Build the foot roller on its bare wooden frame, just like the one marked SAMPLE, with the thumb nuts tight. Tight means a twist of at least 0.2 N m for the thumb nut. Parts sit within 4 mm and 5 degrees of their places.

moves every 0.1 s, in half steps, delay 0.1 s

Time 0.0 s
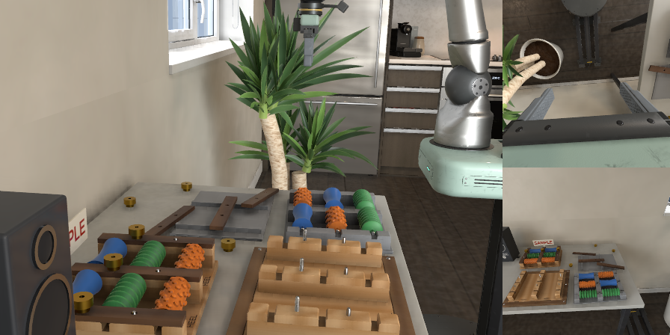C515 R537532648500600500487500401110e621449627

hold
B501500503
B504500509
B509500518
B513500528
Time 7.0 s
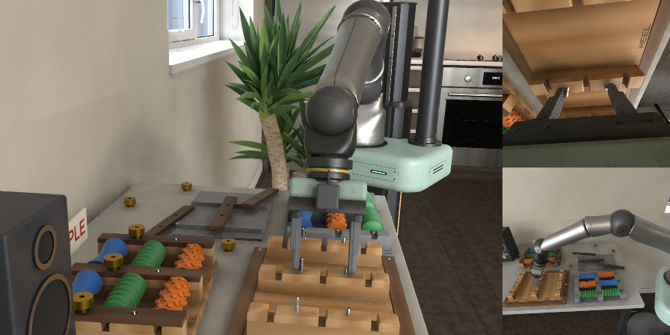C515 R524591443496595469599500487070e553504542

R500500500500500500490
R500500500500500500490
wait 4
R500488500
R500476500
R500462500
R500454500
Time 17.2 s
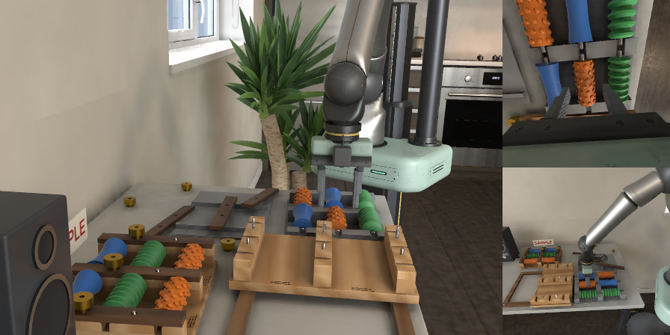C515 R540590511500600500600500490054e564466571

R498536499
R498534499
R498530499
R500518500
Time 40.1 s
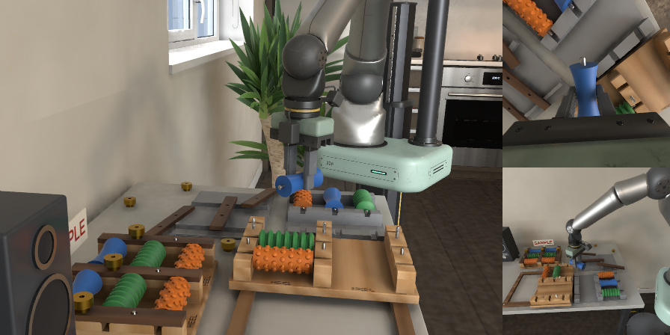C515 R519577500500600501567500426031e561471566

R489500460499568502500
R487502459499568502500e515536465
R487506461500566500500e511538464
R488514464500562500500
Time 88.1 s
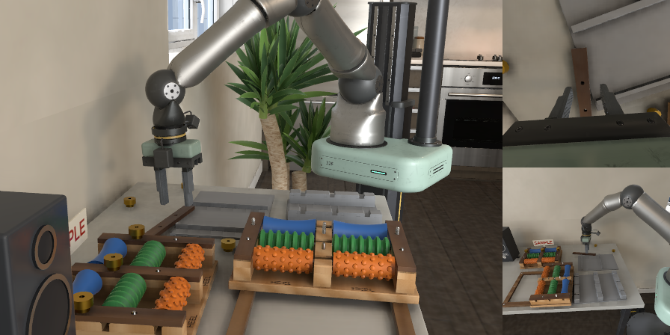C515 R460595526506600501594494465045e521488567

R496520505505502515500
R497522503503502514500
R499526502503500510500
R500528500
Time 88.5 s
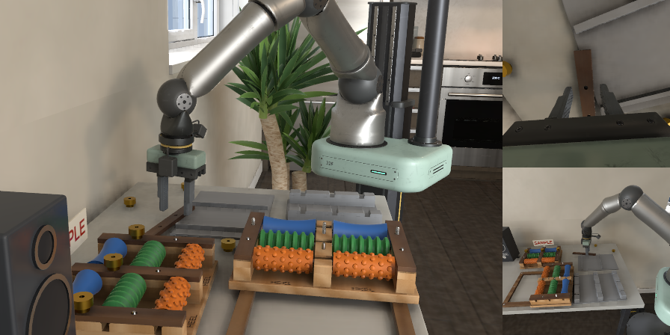C515 R459600527496600504593505465045e524489564

R500518500
hold
R499504502500500500460
R499504502500500500460
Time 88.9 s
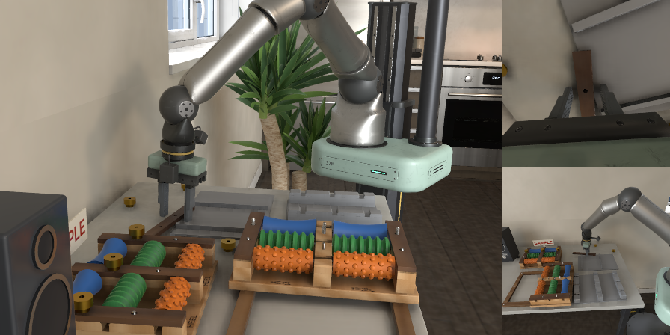C515 R459602527496600504593506465045e524490562

R499504502502500501460
R500504500502500501490
R500504500500500500490
R500504500500500500490
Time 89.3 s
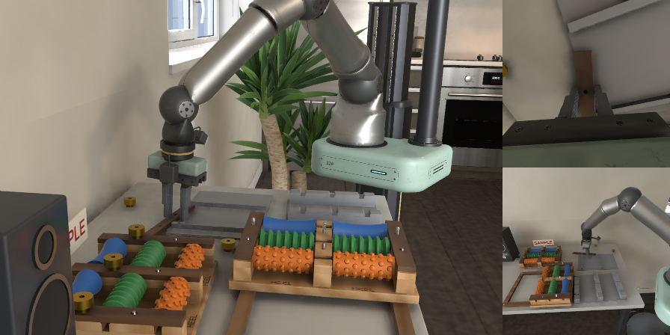C515 R459602527495600504593506465026e524490562

hold
hold
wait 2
R500474500
R500442500
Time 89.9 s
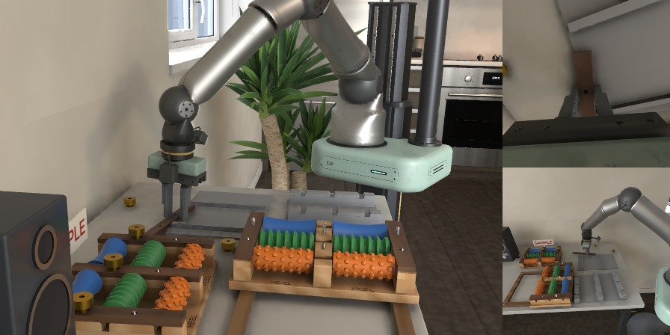C515 R459602527496600504593506465026e524490562

R503408499
R509394493e534454519
R541412468501496498500
R575444442501492498500
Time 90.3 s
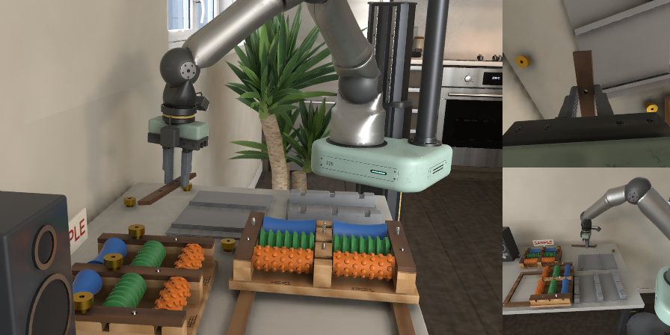C515 R461582526495600504594506465026e530481567

R595474428501492498500
R601492422499492497500
R604502421497490497500
R603500423497490497500
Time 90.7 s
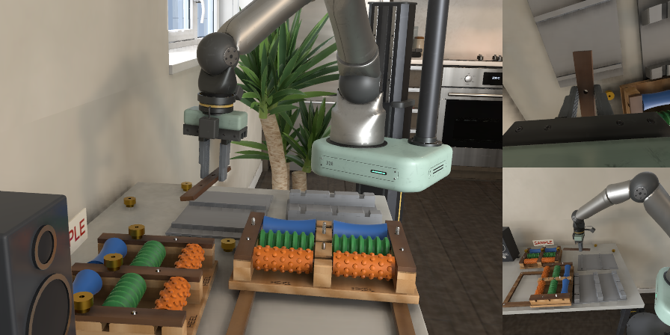C515 R483577509497600503596504472026e541477565

R603500423499490497500e548508475
R602500420500490496500e547516470
R604502421500490496500
R601500422497490497500
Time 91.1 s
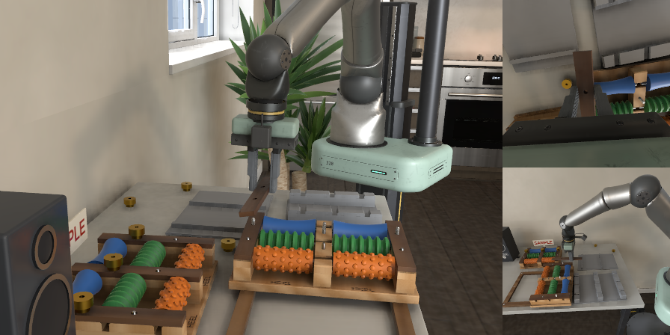C515 R506577492499600502598502479026e551479559

R598500425496490499500
R588504434499492497500
R559518456499494497500
R530530477
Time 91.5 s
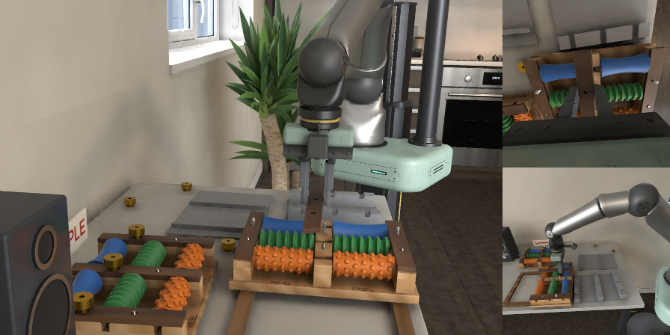C515 R526578477500600501599500486026e560484553

R512520491
hold
hold
hold
R500502500
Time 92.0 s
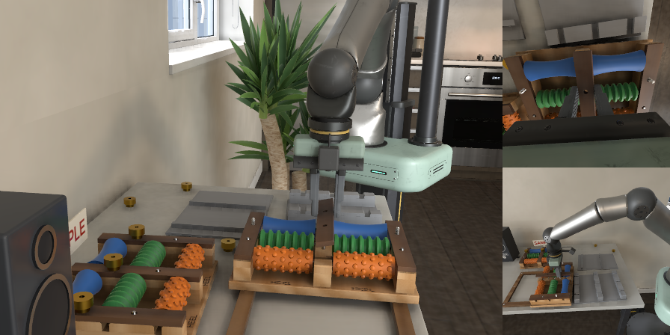C515 R529581475501600500599499487026e561487551

R497506501
R497510501502500501500
R498510499
R500510500
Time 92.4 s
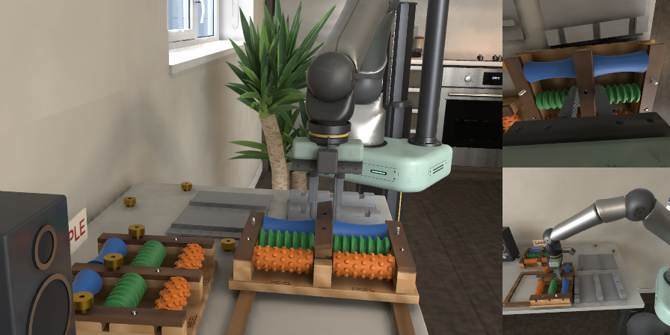C515 R528582475501600501599500487026e560487551

R500510500
R500510500
R500512500
R501514503
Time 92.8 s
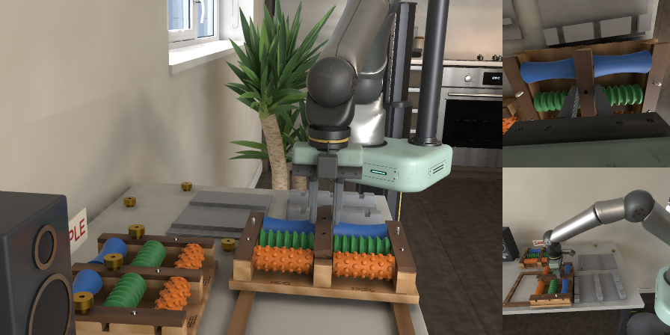C515 R528585475500600501599500487026e560488550

R499512502
R499512502
R499512502
R499510502
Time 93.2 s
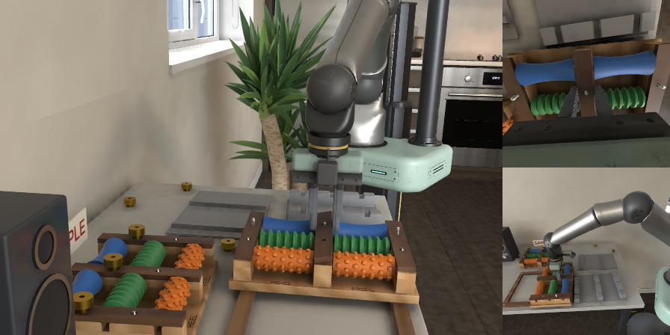C515 R528587475501600501599500487026e560489549

R499506502
hold
hold
R499502502502500501510
hold
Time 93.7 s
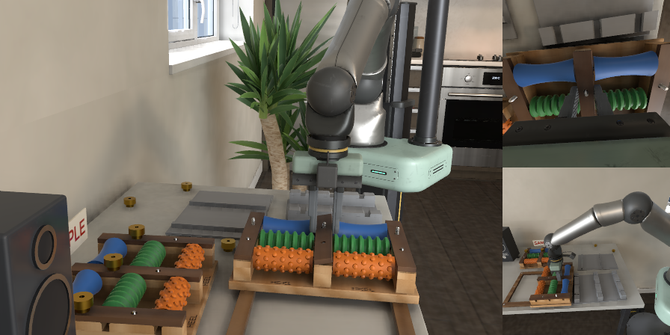C515 R528588475500600500599500486026e560490549

hold
hold
R500496500
R500474500
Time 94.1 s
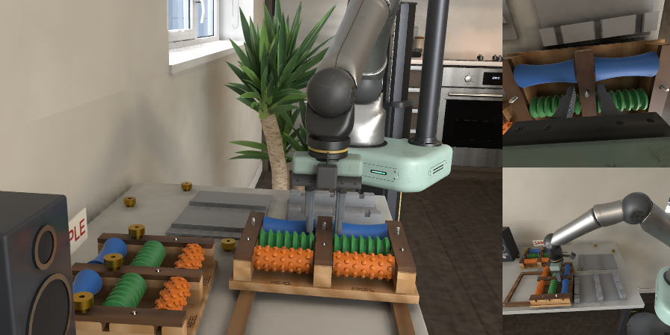C515 R528588475500600501599500486036e560490549

R495450507500502500500
R478446537500508500500
R456456569500516500503
R440476589500522500500e492446546
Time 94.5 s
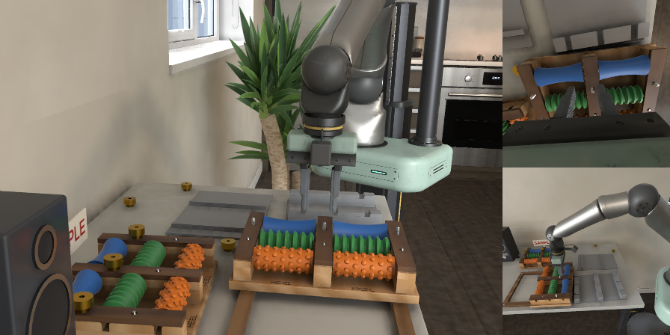C515 R525579480500600501598500482036e560484553

R436494598500524500500e490454545
R435500602500524500500e483460545
R432498605500524500500
R432500603500524500500
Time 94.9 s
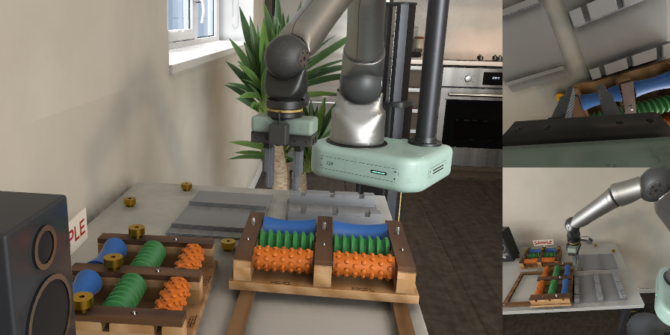C515 R510577503500600500593500464039e557473564

R432500603502524501500
R435500602502524501500
R433500601500524500503
R432500603500524500500
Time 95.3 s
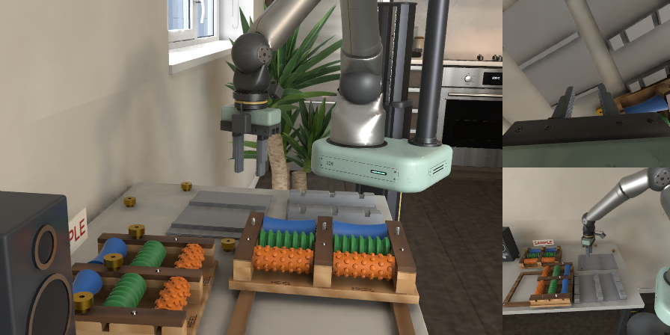C515 R495577526500600500585500447041e551466573

R432500603500524500500
R434500604500524500500e474492525
R432500603502524501500
R433500601502524501500
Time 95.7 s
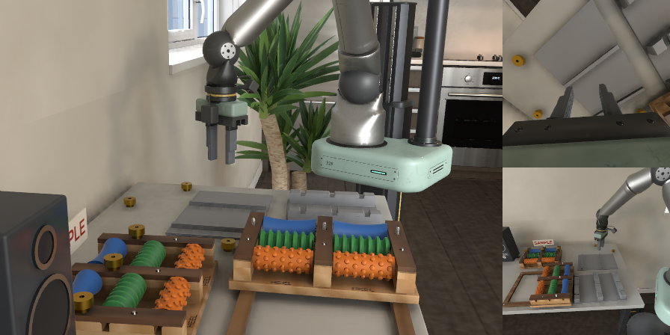C515 R480577549500600500573500432042e545463581

R432500603500524500503
R434504604500524500500
R439514597500524500500
R452544572500518500500
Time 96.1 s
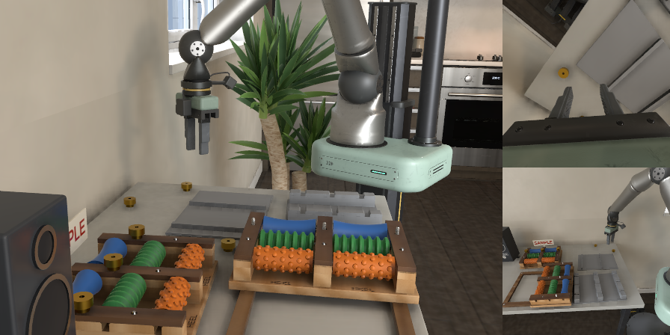C515 R463578574501600500558499418045e533464587

R471570545502510501500
R487570519502504501500
R498552506
R502528501
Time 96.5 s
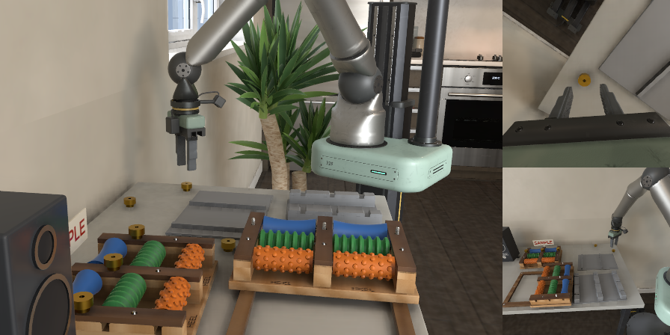C515 R459591580501600500554500416045e525470585

hold
hold
hold
R497518503499502502500
R496534505
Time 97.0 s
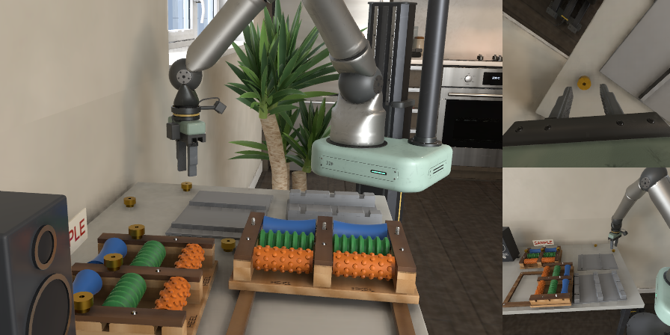C515 R459593580500600500554500416045e524471585

R497538503e481520489
R500532500e484518490
R500518500e491510495
hold
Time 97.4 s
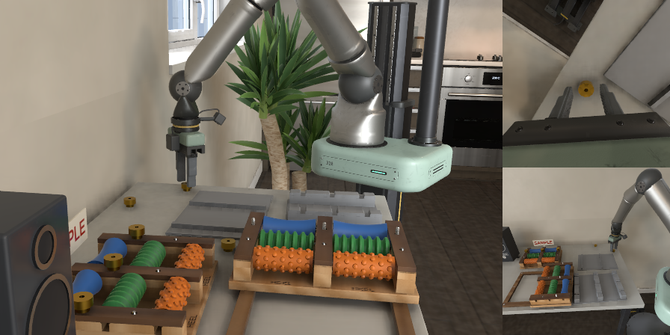C515 R459601581500600500553500415045e520475583

R500500500
R500500500500500500460
R500500500500500500460
R500500500500500500460
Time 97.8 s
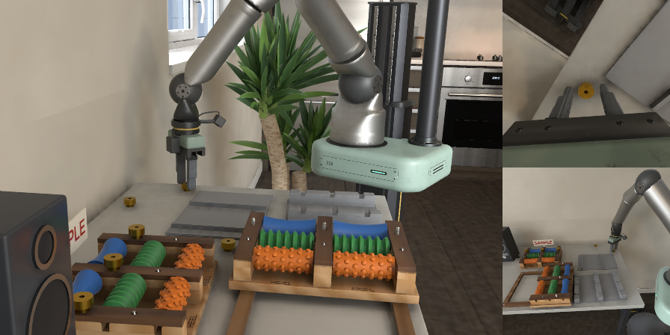C515 R459601581500600500553500415040e519475582

hold
hold
hold
R500474500
R500442500
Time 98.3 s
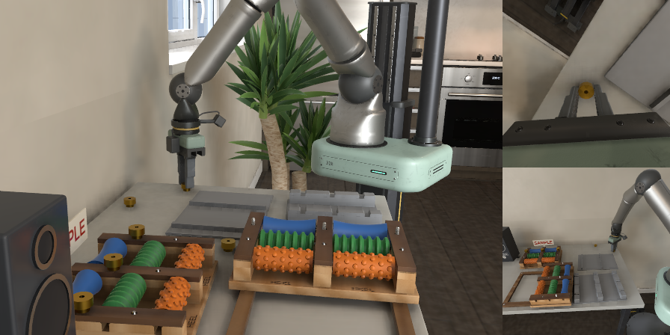C515 R459601581500600500553500415025e519475582

R500412500
R503400492500498500500
R514410461500488500500
R529434427500478500500
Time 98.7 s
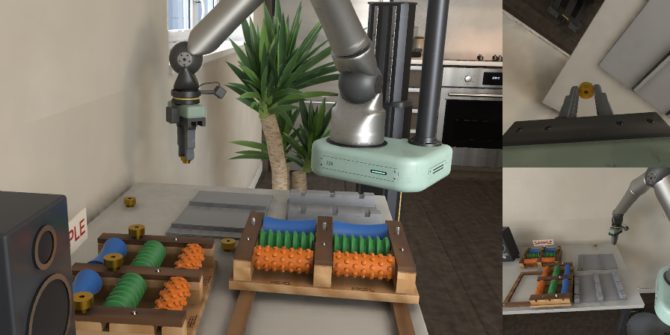C515 R459581579499600499555500416025e528467587

R538466403501472498500
R542488392501468498500
R543500384500466500500e525512460
R545500384500466500500
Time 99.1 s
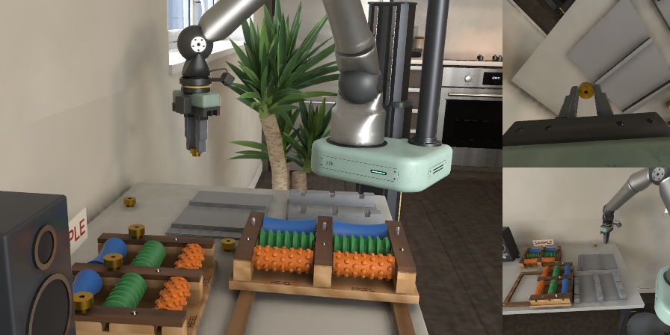C515 R468574557500600500572500431025e537464585

R545500384500466500500
R544500386500466500500
R544500386498466499500
R544500386498468499500
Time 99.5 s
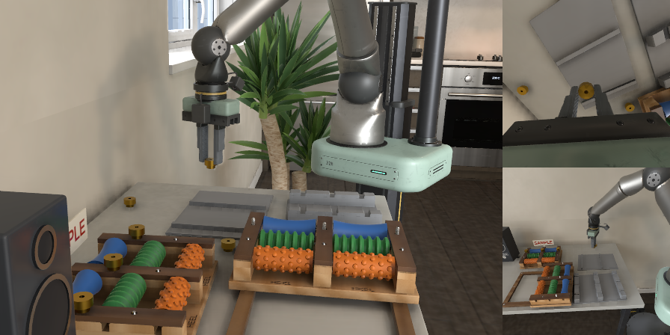C515 R478574531500600500588500452025e542468576

R544500386500468500500
R545500384500466500500
R545500384498466499500
R543500388498466499500
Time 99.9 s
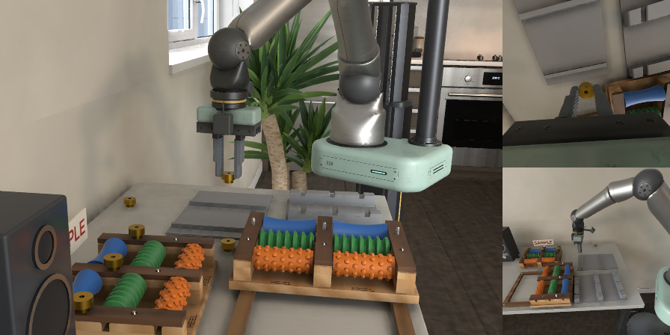C515 R488574506500600501597500477025e543475566

R541500394500468500500e510552450
R537502405499472502500
R529506427497480501500
R517506453498486499500
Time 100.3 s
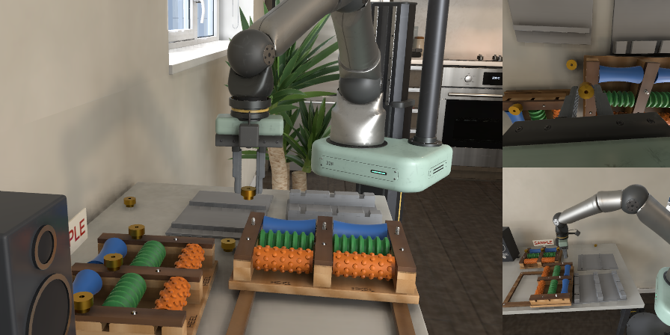C515 R497575483500600500600500500025e545486555

R508504477
hold
hold
R500500500
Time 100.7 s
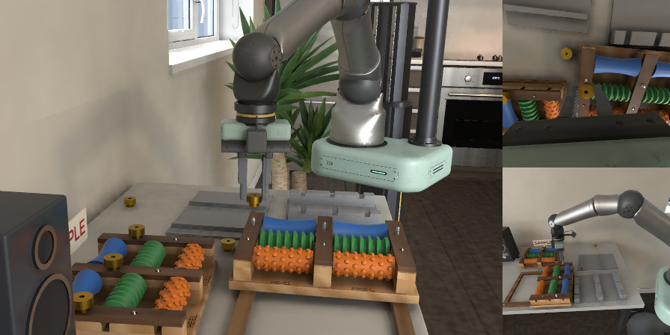C515 R499575479500600500600500504025e544490552

hold
R500504500
R500508500
R500512500
R500510500
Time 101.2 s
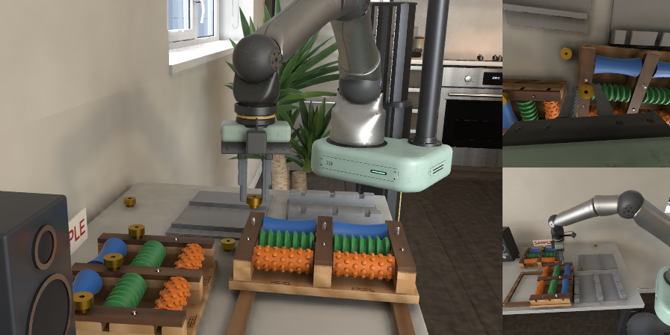C515 R499577479500600500600500504025e544491552

R500510500
R501510498
R499510497
R498510499
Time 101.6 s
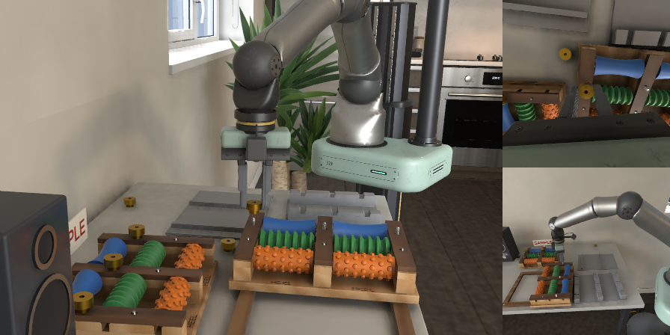C515 R499579479500600500600500504025e544492552

R500510500
R500510500
R500510500
R500510500
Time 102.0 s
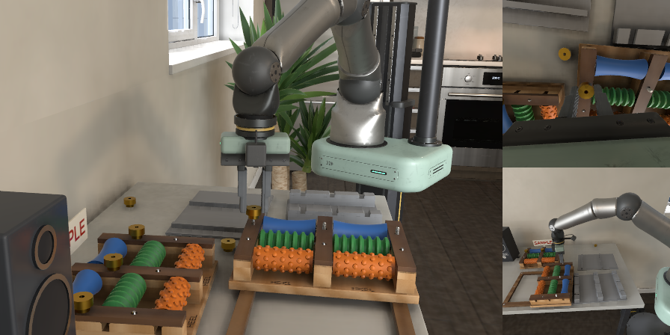C515 R499581478500600500600500504025e544493551

R500510500
R500510500
hold
hold
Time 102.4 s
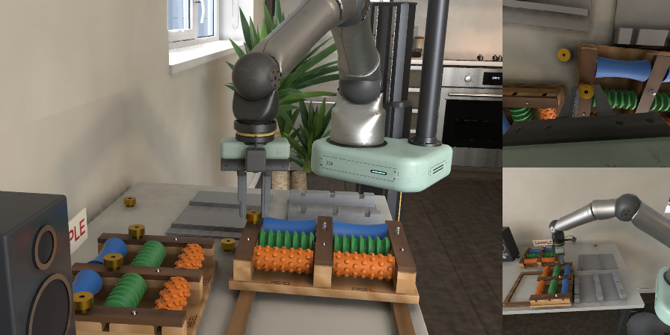C515 R499583478500600500600500504025e544493551

R500506500500542500500
R500506500500584500500
R500506500500596500500
R500506500500598500500
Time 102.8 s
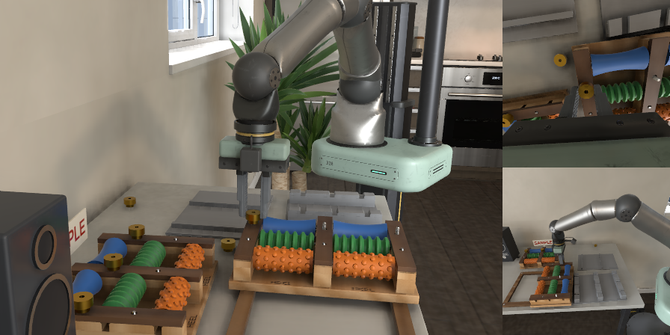C515 R499583478500600500596500473025e545494550

R502506501501600498500
R503504499501600498500e524514486
R503504499500598500500
R503504499500598500500
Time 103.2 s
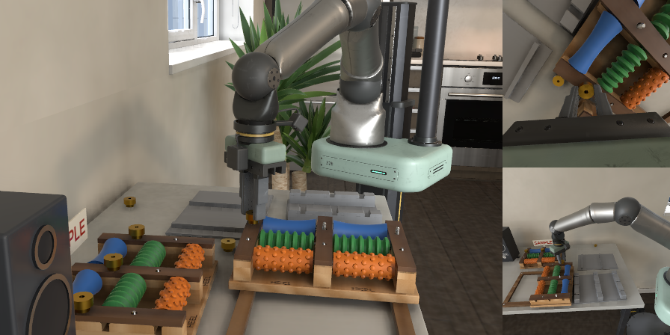C515 R499583478500600500551500414024e550496547

R503504499498600499500
R503504499498600499500
R503504499501598498500
R503504497500598500500
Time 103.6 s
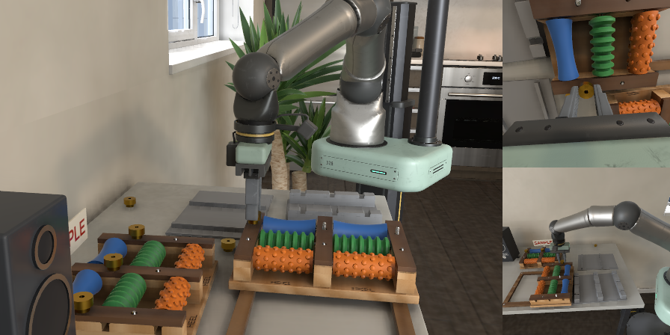C515 R499583479500600500478500403024e554498545

R503504497498600499500e522518487
R501504496498600499500
R501504496500598500500
R501504496500598500500
